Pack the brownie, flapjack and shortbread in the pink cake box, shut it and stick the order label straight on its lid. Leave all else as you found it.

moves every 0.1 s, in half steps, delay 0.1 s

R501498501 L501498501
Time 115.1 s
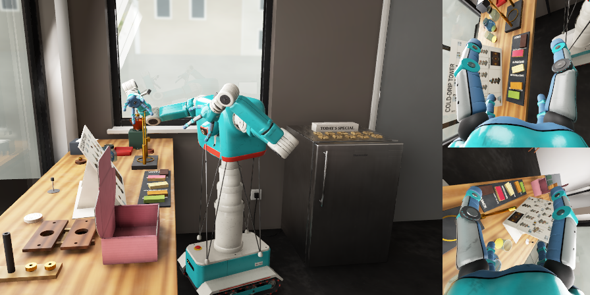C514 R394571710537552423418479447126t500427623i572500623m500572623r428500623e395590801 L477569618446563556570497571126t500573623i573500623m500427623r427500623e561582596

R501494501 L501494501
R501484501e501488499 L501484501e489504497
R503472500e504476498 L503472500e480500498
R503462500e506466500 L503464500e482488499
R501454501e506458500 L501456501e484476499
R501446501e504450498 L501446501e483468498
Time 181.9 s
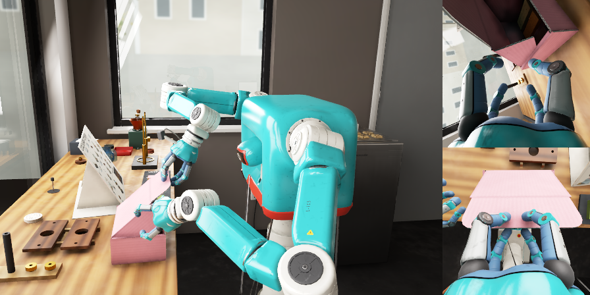C514 R462592510450586490546536581029t500479623i521500623m500521623r480500623e457537580 L453605468436549559574559532050t500533623i534500623m500470623r466500623e537590385

R530552506499500504500 L419504469531474433500t500494500i489500500m500506500r510500500e424486521
R530556506499500504500 L412510479533470434500t500494500i495500500m500504500r505500500e417502540
R527558506499500504500 L401518494530466437500t500498500m500501500
R523558505500500506500 L393526508527462440500t500492497i492500496m500511495r509500496
R520562505500500506500 L392532526524460443500t500499500i498500500m500501500r502500500
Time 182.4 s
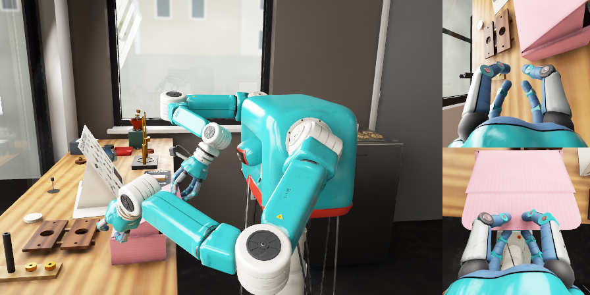C514 R469606512447584489545538581028t500480623i521500623m500521623r480500623e457545575 L432606460456565562580497560028t500521623i522500623m500479623r478500623e516585391

R516562504499500504500i499500500 L399536542522462449500t500494498i492500497m500508497r508500497
R511560503499500504500 L421540565518466461500t500502501i502500502m500496502r498500502
R507554501497500506500 L445540586511472474500t500502501r498500501
R506544500499500507500 L467538595505480486500
R503534500499500507500i499500499 L477536600505484491500
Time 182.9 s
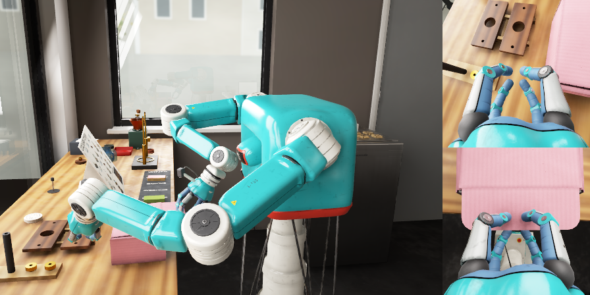C514 R472622513443581489543541580028t500480623i521500623m500521623r480500623e458557571 L408617475465570562548456576022t500518623i518500622m500483622r482500623e493585414

R501520501i498500499 L482536599504486493500
Rt500499500 L485532594503488494500
R499502501m500499500 L489524572503490497500
Ri497500499 L493516548503494497500
L496508524
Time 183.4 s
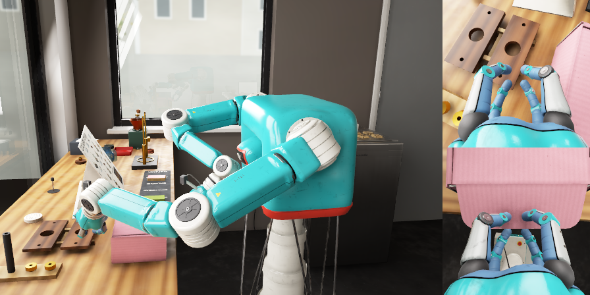C514 R473627513440579488541543580028t500480623i522500623m500521623r479500624e459560569 L402627500462570561534450579026t500519623i520500623m500480623r481500623e486587434

Rr501500499
hold
Ri497500500 L501496499500498500500
Rr501500500
Ri496500500m500499501
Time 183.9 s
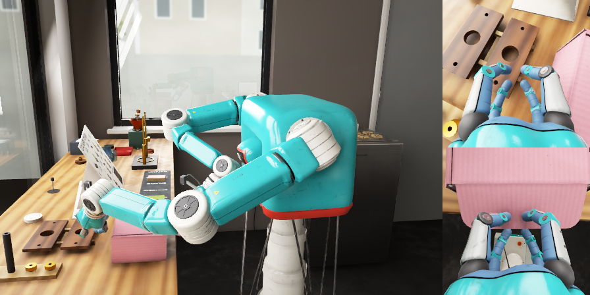C514 R473627513440579488541543580028t500479623i521500623m500521623r479500623e459560569 L402627502462570560533449580026t500519623i520500623m500480623r481500623e486587435

Rr502500500 L501498501
L505502518500502500500
L511506535500504500500
R499498499499500501500m500499499 L512504537
R499496499497500506500e501492490 L512504528
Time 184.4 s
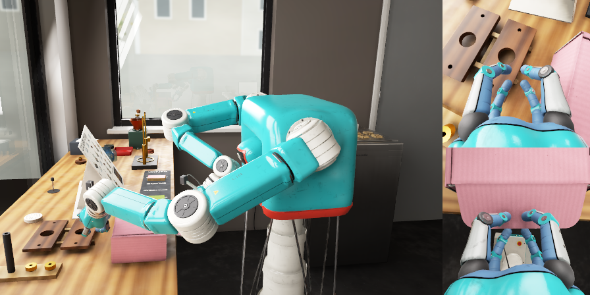C514 R473627513440579489541543580029t500479623i521500623m500521624r479500623e459560569 L403628506463570561534449579026t500519623i520500623m500480623r481500623e485587437

R497504497496500513500m500499499e504486476 L509502520
R494516497495500520500e509488462 L507500510
R489522497495500526500r501500499e515492453
R483522495494500530500e520496447
R480520495492500531500i496500499e524496443
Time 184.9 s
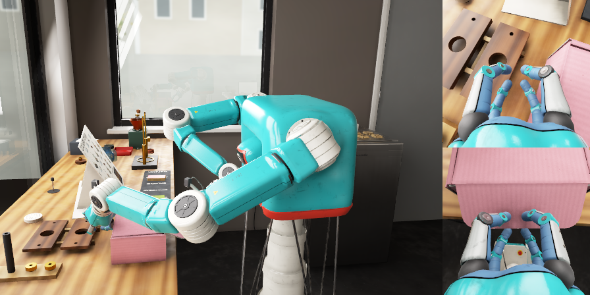C514 R471630512427567486533552578028t500479623i521500623m500521623r479500623e463558559 L405629510463570561534449579026t500519623i520500623m500480623r481500623e485588439

R480516495492498531500e524500449
R484508496495498520500e515502470
Rm500498499e505496489 L504498504r498500501
hold
Ri498500500r503500499
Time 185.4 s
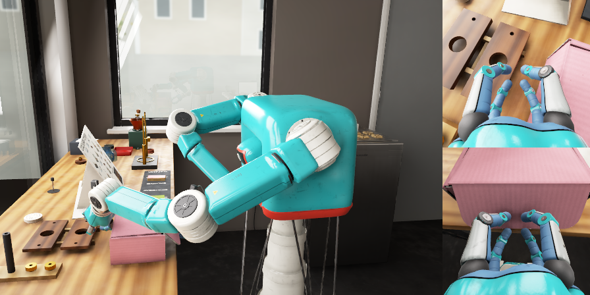C514 R468633512417553483523560576029t500479623i520500623m500521623r479500623e466558551 L405629510464570561535449579026t500519623i520500623m500480623r481500623e485588439

R494496497
hold
R494492497500500503500
R493484496500502508500i499500500e505486486
R491476495500502508500m500497499r503500500 Lr498500500
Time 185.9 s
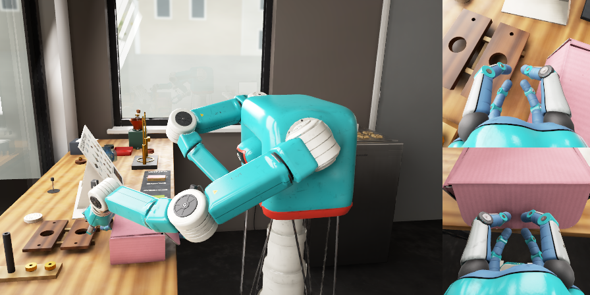C514 R468633512417553483523560576029t500479623i519500623m500522623r479500623e467557550 L405629510464570561535449579026t500519623i520500623m500480623r481500623e485588439

R490468496499500507500
R487458499499500507500i500500501
R484450499i501500501
R482450496r503500499e497448500
R477450495e499446501
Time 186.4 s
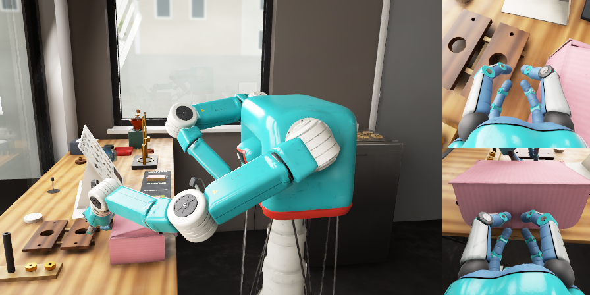C514 R467625511414549483520562576029t500479623i519500623m500521623r479500623e466552550 L405629510464570561535449579026t500519623i520500623m500480623r480500623e485588439

R473454494i502500501m500497499e499440504 Le504508501
R469458495501500496500e500434506 L504494501e503508500
R469468495503502486500e495438520 L508474500500502500500
R472478495505502477500e487454537 L517452500500504500500
R474490498505500472500i503500501 L544442503500508500500
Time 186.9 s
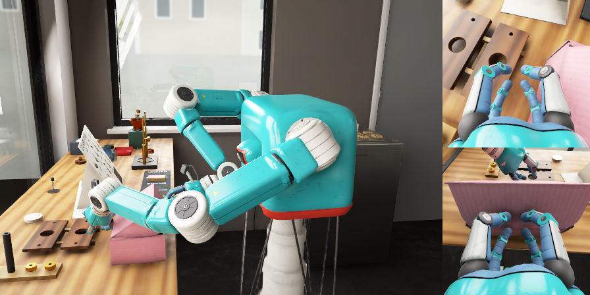C514 R460615510416552484523560577028t500479623i519500623m500521623r480500623e466536551 L405628510464570562535449578026t500519623i520500623m500480623r480500623e486588439

R477498498506500470500m500501501r499500500 L572442506499512499500
R482498496505500472500m500502501 L585444504499512499500
R484498496505502474500 L588446504500512500500
R487500499505502474500r498500500e488500536 L581454505500514500500r495500501e515508461
R492502500505500477500r499500500e488504536 L572464506500512497500
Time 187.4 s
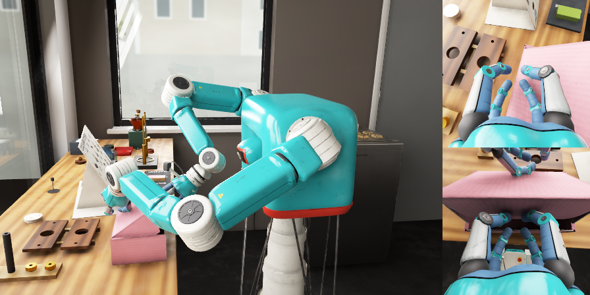C514 R456616509432572487537549579026t500480623i520500623m500520623r480500623e462531562 L422613511470570565543450575026t500519623i520500623m500480623r483500622e489587427

R497508500505500477500i503500501 L548484505500508497500r493500502
R503514500504500479500t500499501i504500501 L527502504
R507516501503500486500 L517514502r491500503
R509516503501500493500t500499501i505500501 L514516503r490500503
R510514501 L511514503
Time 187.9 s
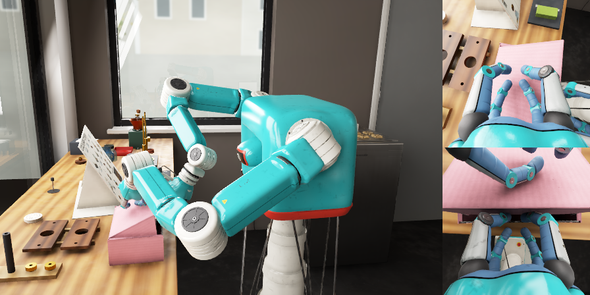C514 R457620509447584490545538581027t500480623i519500623m500520623r480500623e460533567 L433609512474571566547450572026t500519623i520500623m500480623r484500622e491589422

R510510501499500501500 L509510503r490500503
R506504500499500504500t500498500i505500501 L507506501r490500503
Lr490500503
Ri504500501 Lr491500502
hold
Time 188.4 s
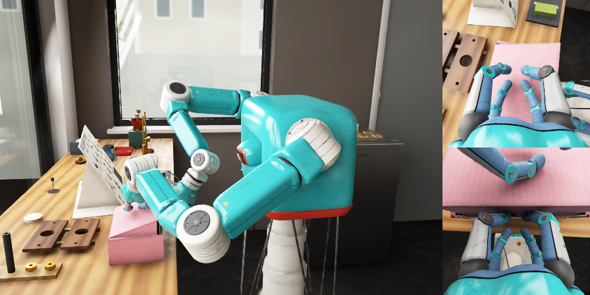C514 R460623510446584490545538581028t500480623i521500623m500520623r480500623e460536566 L434611512475571566547449572026t500519623i520500623m500480623r480500624e492590422

R500494500
R509494503 L503506500r493500501
R520494505 L506510500r494500501
R528494505t500500501i501500501 L507516501
R528490505t500501500i498500500 L509520503r497500501
